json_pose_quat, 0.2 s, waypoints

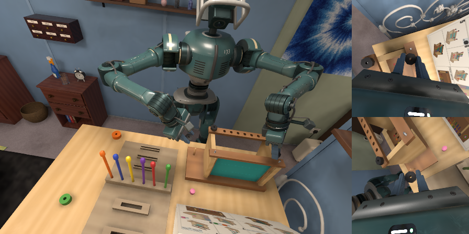R 475 -161 226, -3 57 -82, 78 -51 -38, 29. L 577 156 238, 30 30 -91, 72 -70 0, 27. Base. Camera 869 -304 719, -71 15 -69, 12 99 9
{"right": {"position": [0.475, -0.161, 0.226], "rotation": [0.274, -0.860, -0.414, -0.113], "gripper": 0.029}, "left": {"position": [0.577, 0.156, 0.238], "rotation": [0.083, -0.900, -0.380, -0.199], "gripper": 0.027}, "base": [0.000, 0.000, 0.000]}

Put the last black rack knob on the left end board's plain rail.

{"right": {"position": [0.499, -0.137, 0.234], "rotation": [0.274, -0.776, -0.541, -0.173], "gripper": 0.000}, "left": {"gripper": 0.000}}
